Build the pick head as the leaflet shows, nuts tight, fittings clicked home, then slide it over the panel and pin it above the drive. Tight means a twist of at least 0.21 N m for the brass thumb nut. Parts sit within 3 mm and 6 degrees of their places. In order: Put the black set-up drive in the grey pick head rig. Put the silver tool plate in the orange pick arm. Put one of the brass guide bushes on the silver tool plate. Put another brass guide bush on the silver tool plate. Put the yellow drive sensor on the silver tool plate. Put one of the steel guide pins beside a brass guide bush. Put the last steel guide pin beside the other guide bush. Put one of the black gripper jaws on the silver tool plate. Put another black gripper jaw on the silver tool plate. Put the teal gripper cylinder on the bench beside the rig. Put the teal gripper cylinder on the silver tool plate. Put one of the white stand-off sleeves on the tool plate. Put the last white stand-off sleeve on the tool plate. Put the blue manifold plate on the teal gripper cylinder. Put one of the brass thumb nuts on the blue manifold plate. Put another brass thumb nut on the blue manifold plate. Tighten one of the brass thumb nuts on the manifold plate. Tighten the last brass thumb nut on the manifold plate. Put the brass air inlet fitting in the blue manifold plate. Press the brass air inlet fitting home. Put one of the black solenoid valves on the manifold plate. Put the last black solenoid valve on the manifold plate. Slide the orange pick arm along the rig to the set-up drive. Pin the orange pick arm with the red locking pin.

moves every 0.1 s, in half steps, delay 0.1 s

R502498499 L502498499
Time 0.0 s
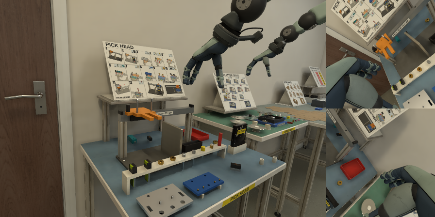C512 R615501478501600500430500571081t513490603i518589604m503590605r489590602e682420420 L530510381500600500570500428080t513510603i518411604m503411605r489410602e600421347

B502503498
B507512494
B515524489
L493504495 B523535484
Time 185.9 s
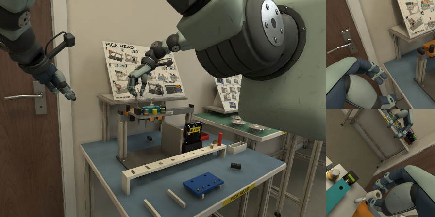C512 R477526433501600499420500441010t512528605i520551605m505551605r491536547e564462433 L437524384547582533558499418030t512482604i520439605m506439605r491466555e471446306

R504502500
R504504500
R504508500
R503510498
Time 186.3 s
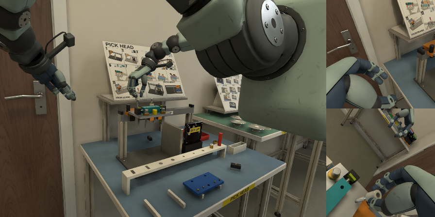C512 R477528433501600499420500441010t512528605i520551605m505551605r491536547e564463433 L437524384547582533558499418030t512482604i520439605m506439605r491466555e471446306

R503510498
R504508500
R504508500
R504510500
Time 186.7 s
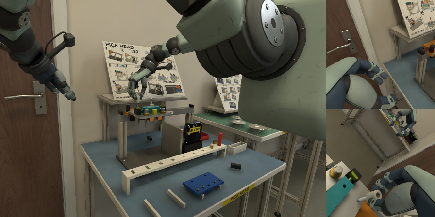C512 R477530433501600499420500440010t512528605i520551605m505551605r491536547e564464434 L437524384547582533558499418030t512482604i520439605m506439605r491466555e471446306

R503510498
R503510498
R504510500
R504510500
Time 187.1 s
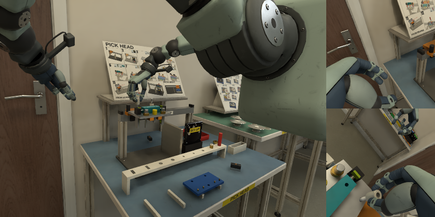C512 R477532433501600499420500441010t512528605i520551605m505551605r491536547e564465434 L437524384547582533558499418030t512482604i520439605m506439605r491466555e471446306

R504510500
R504510500
R504510500
R504510500
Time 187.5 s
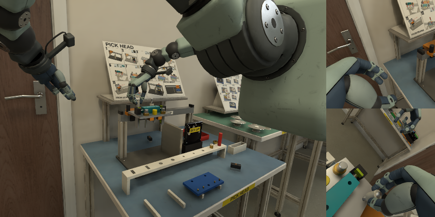C512 R477535433501600499420500441010t512528605i520551605m505552605r491536547e563467434 L437524383547582533558499418030t512482604i520439605m506439605r491466555e471446306

R504510500
R503510498
R503510498
R504508500
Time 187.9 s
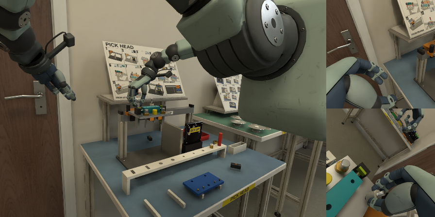C512 R477537433501600499420500441010t512528605i520551605m505552605r491536547e563468434 L437524384547582533558499418030t512482604i520439605m506439605r491466555e471446306

R504508500
R504506500
hold
R504500500
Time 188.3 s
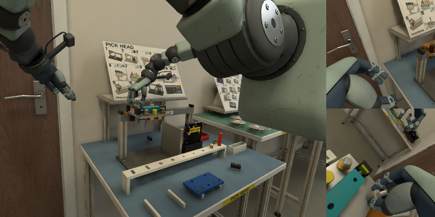C512 R477539433501600499420500441010t512528605i520551605m505552605r491536547e563468434 L437524383547582533558499418030t512482604i520439605m506439605r491466555e471446306

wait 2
Rt501504499i500498500m500498500
Rt500499500i500499500m500499500
Ri500501500m500501500
Rt500499500
Rt500499500i500501500m500501500
Rt500499500i500502500m500502500
Rt500495500i500505500m500505500
Rt500493500i499508500m500508500r500499504
Ri500505500m500505500
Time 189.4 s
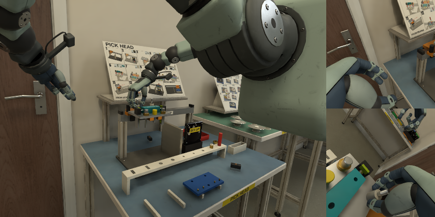C512 R477539433501600499420500441016t512526605i520554605m505555605r491536547e563469434 L437524384547582533558499418030t512482604i520439605m506439605r491466555e471446306

R503498498i500502500m500501500r500499504
Rr500499505
hold
R503488498r501499504
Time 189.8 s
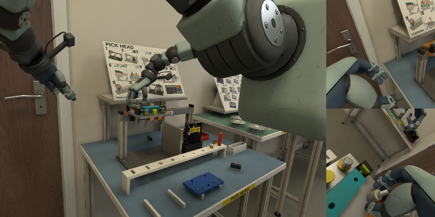C512 R477539433501600499420500441027t512520605i520559605m505559605r491534552e563469434 L437524384547582533558499418030t512482604i520439605m506439605r491466555e471446306

R504470500
R509458495500508500500
R516458484500522500500
R534466471500536500500t501500500e540444509
